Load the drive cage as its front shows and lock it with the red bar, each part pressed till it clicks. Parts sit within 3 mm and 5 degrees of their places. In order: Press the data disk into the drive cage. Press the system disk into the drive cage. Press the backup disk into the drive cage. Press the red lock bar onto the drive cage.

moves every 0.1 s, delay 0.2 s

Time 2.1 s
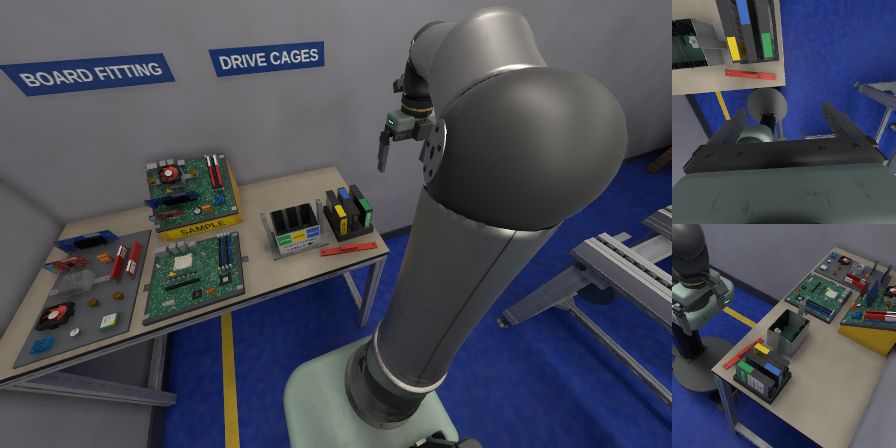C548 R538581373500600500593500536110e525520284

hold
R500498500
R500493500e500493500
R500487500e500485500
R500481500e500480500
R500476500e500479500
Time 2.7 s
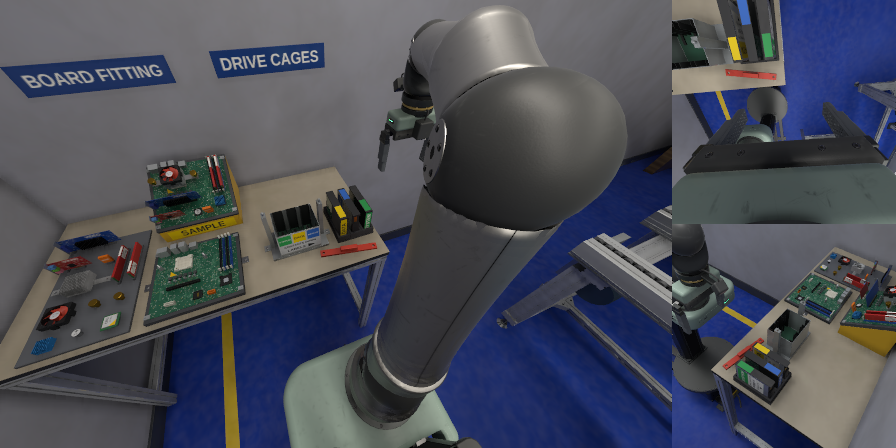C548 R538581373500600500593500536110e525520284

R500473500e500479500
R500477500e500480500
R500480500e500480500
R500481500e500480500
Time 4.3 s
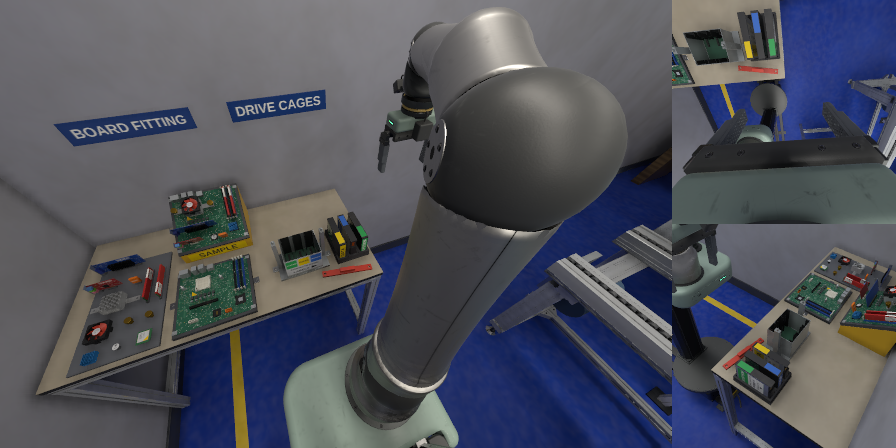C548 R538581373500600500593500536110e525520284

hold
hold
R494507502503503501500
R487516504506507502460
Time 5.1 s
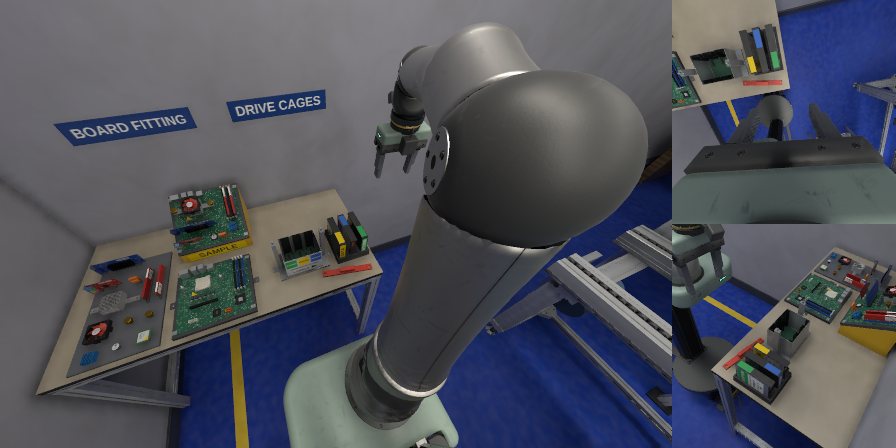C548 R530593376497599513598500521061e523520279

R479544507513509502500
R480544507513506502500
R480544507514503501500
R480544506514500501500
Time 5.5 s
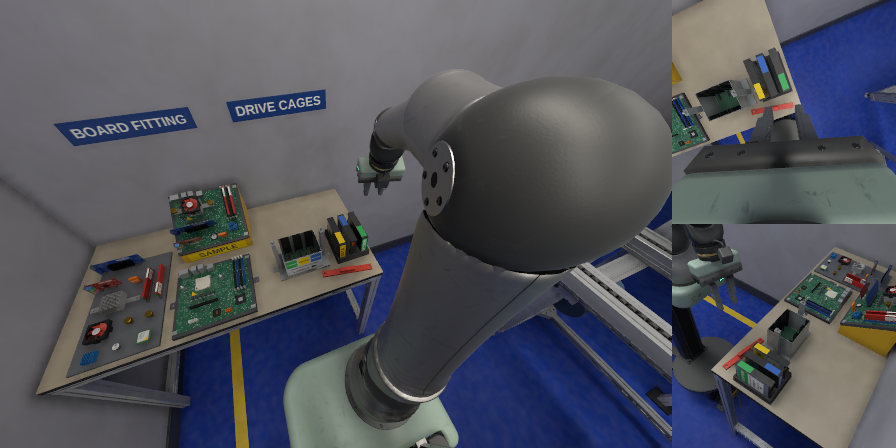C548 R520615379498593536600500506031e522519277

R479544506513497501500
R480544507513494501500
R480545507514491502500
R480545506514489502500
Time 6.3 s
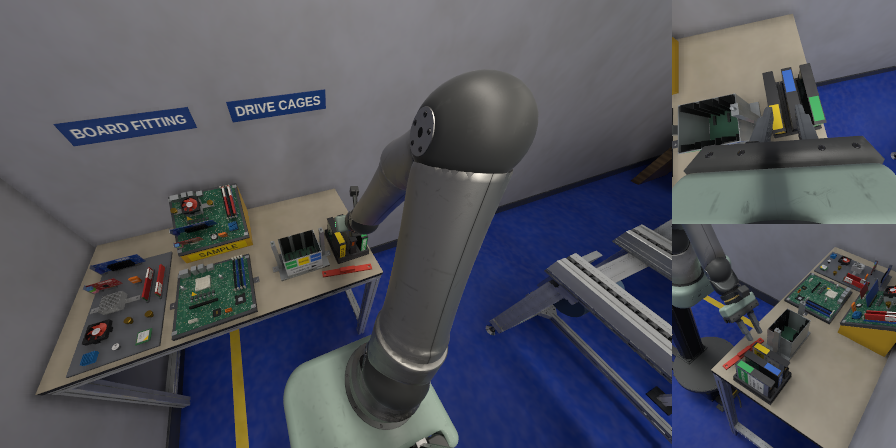C548 R502654384479572566595500531031e529528308

R493525501504496501500
R497516500
R500507500
hold
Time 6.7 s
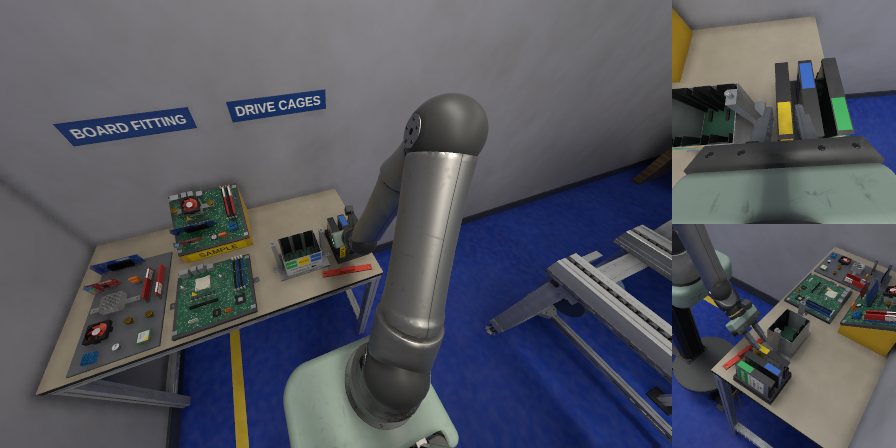C548 R499663384474568568593500536031e532537324

hold
hold
R500509500
R500520500
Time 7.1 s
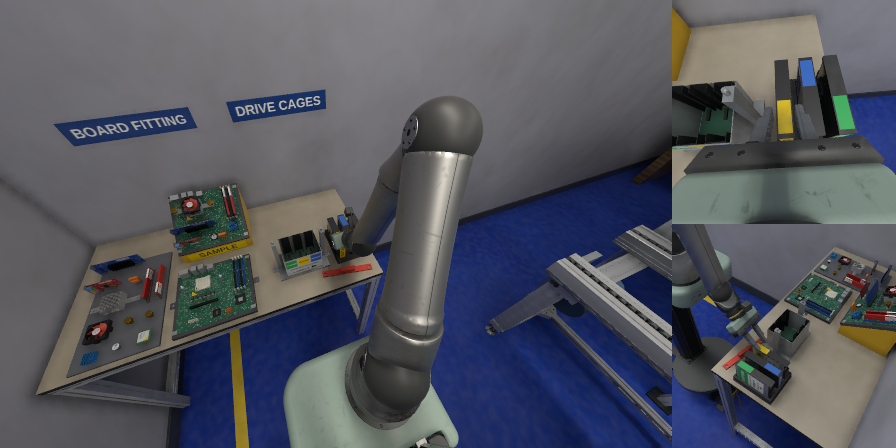C548 R500664385474568568593500536031e532537325

R499529500
R500533500
R500530500
R500522500
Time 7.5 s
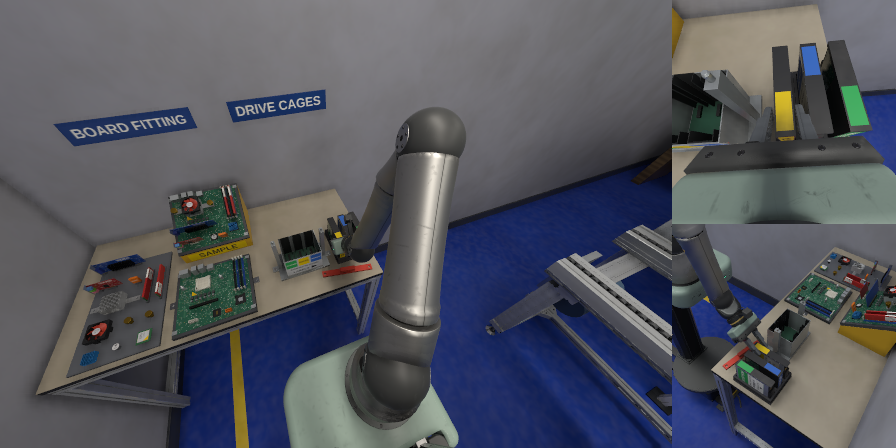C548 R499675385474568568593500536031e533547336

R500511499
hold
R500500500
R500500500500500501469
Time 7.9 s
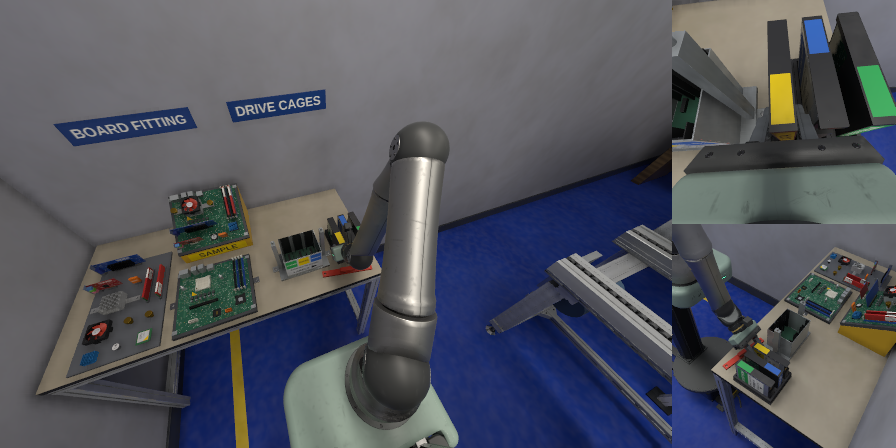C548 R499682384474568568593500536031e533553342

hold
hold
R500500500
R500499500
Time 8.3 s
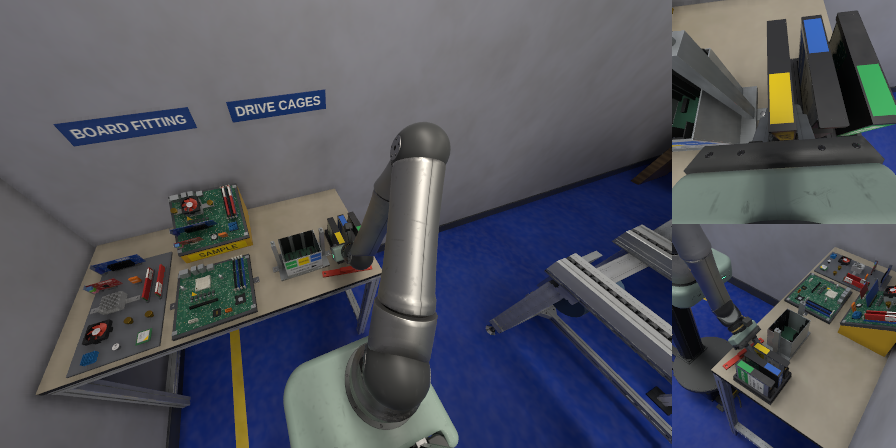C548 R499682385474568568593500536026e534553342

R500491500
R500481500
R500468500
R500458500
R500454500
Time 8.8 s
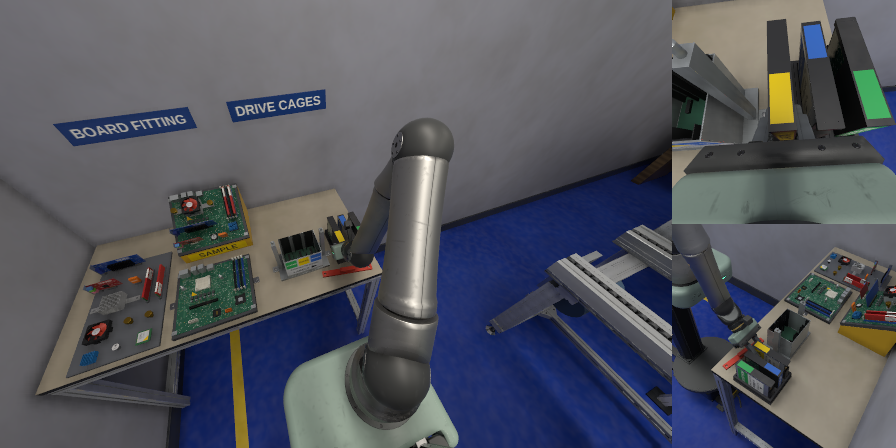C548 R499674384474569567593501536026e533545334

R500456500
R500466501
R500478500
R500489500
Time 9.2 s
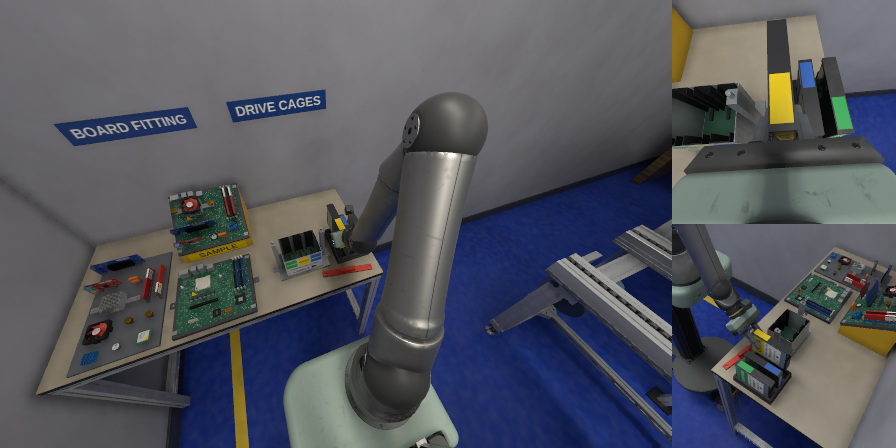C548 R499658384474569568593500536026e531532316

hold
hold
R500491500497500499500
R499482499492500497500
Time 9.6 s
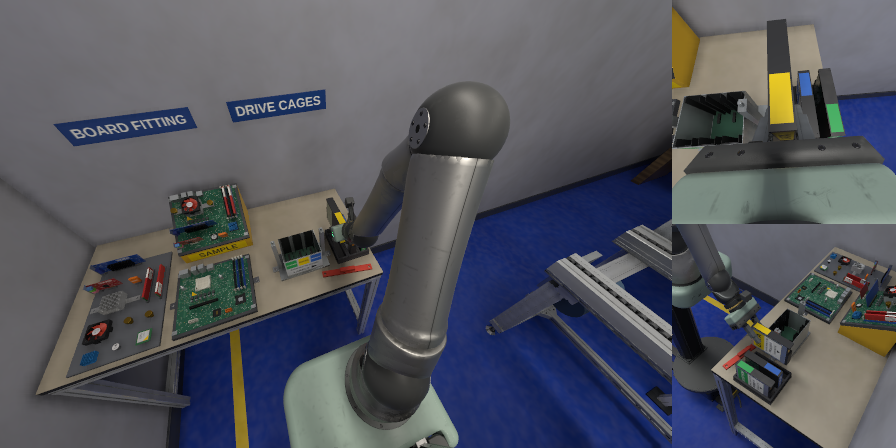C548 R499654384474569568593500536026e531530313

R497472497488500495500
R496466496484500493500
R494462496481500492500
R490460496480500493500
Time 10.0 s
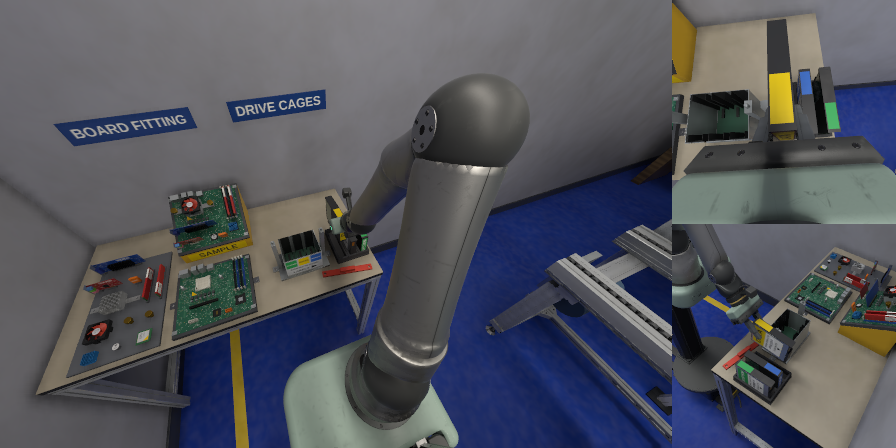C548 R498644383480583552593500536026e528524299

R485461496480500493500e493498494
R481463495480500493500e492501506
R477465496480500493500e495505517
R476468496480500493500
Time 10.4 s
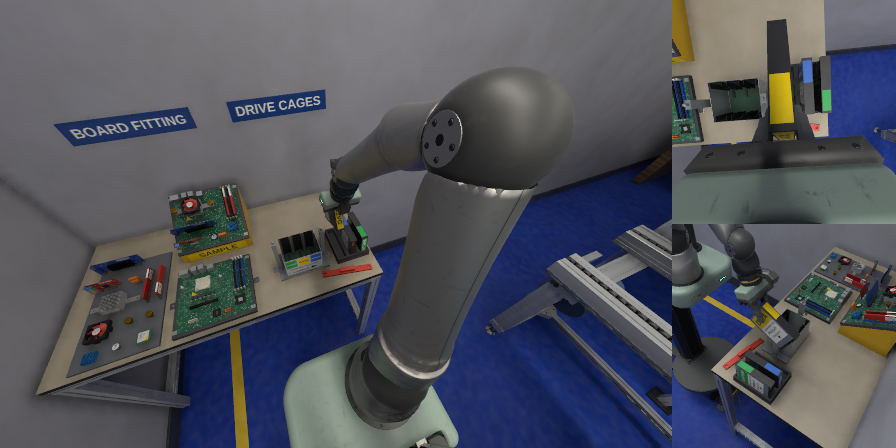C548 R494629381490596525594500535026e527523296

R472472495480500493500
R468478495480499493500
R465487495480499493500
R464498495479500492500
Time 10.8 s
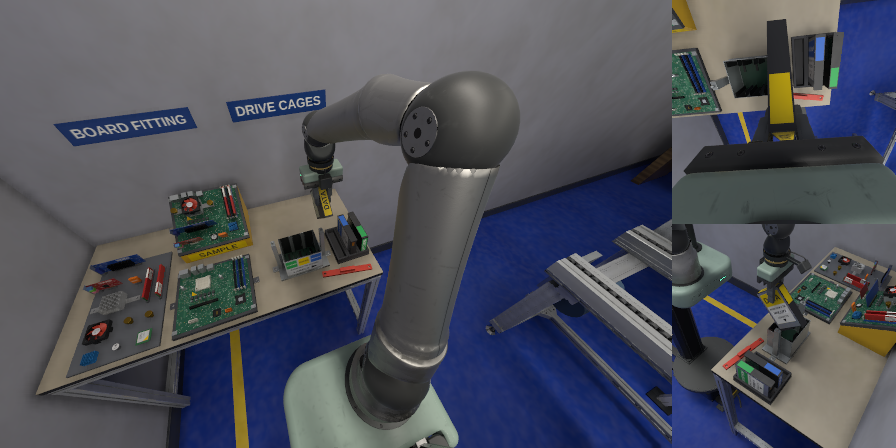C548 R483616378502600494594500535026e524529311

R467510495479500492500
R472521496479500493500
R480528495479500493500
R487534495480500493500
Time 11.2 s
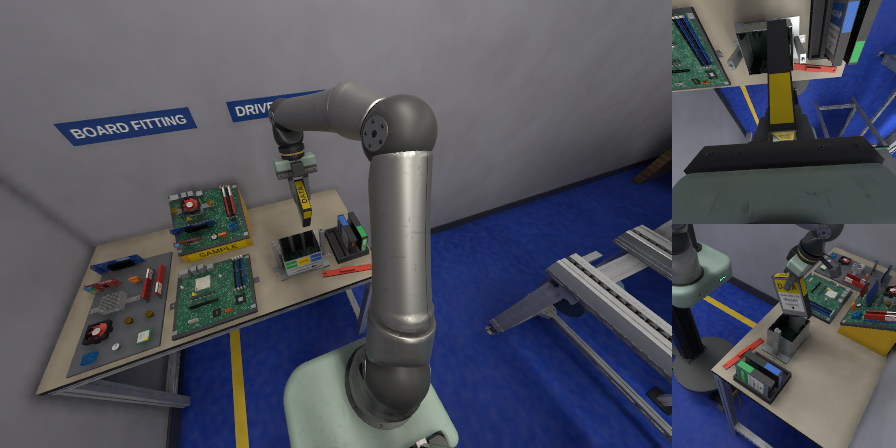C548 R467618376516590458593500536026e514544333

R492534496484500494500
R495531497488500496500
R498522498494500498500
R500514500
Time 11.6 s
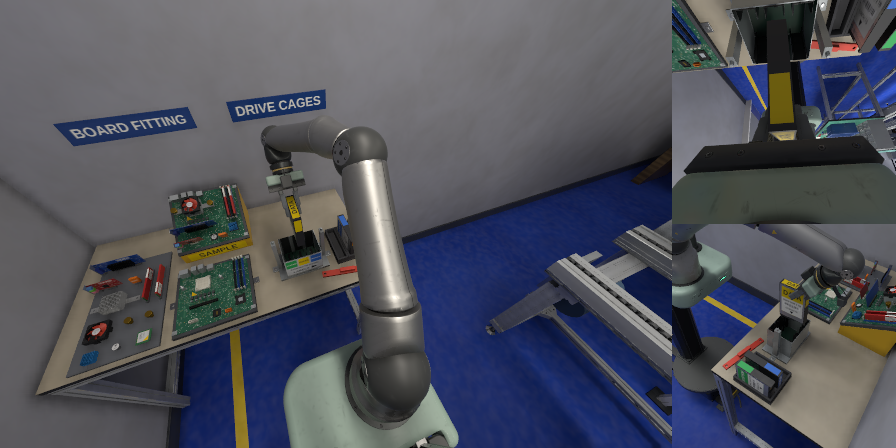C548 R463632374523576439593500536026e505561346

R501506500
R500501500
hold
hold
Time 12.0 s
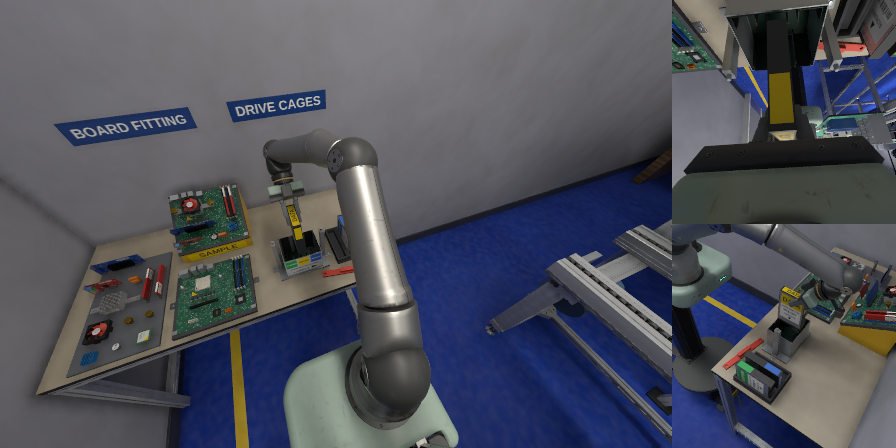C548 R462638374524574437593500536026e505563348

R500503500499500499500e502506504
R500508500e501508505
R500511500499500500500
R500512500
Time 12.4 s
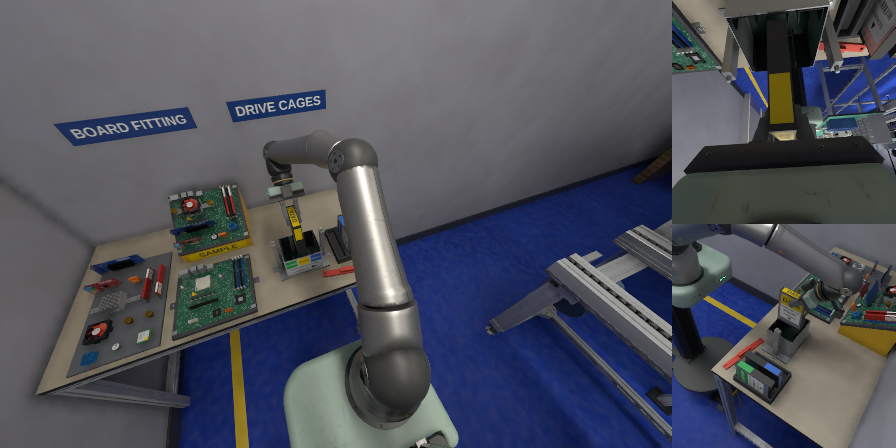C548 R462640374525573436593500536026e505565349

R500513500
R500514500
R500513500
R500513500
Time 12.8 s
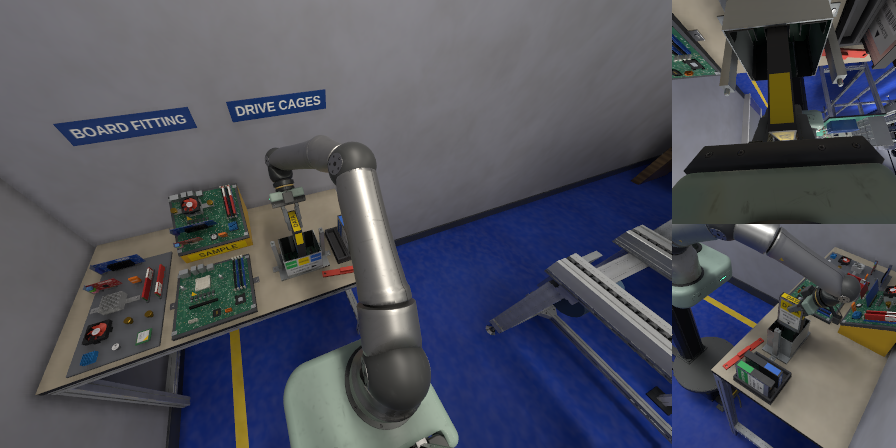C548 R462646374524573436593500536026e505567350

R500516500
R500520500
R500526500
R500530500
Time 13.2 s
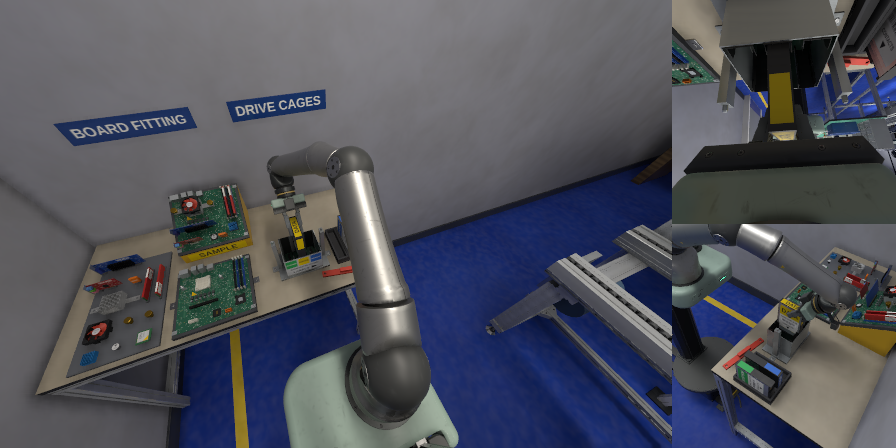C548 R462655374524573436593500536026e504571352

R500526499
R501518499
R501512499
R501513498
